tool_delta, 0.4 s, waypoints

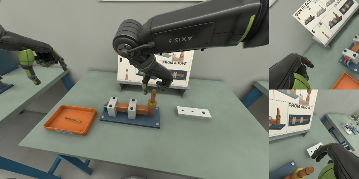R 80 264 301, 0 100 0, 93 0 36, 61, tips 15 9 124, 24 84 125, 6 85 125, -10 40 66, -21 39 60. L -284 188 296, 0 100 0, -44 0 -90, 54, tips 15 1 124, 15 -94 126, 6 -43 74, -10 -41 66, -22 -39 59. Base. Head 9 41. Camera 1309, 0 66 75, 100 0 0

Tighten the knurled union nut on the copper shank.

R475524443500500433519t500490500i500510500m500510500r500500500l500500500 L501499500500500500499t501500500i500500500m500500500r500500500l500500500 B500500500 E499499
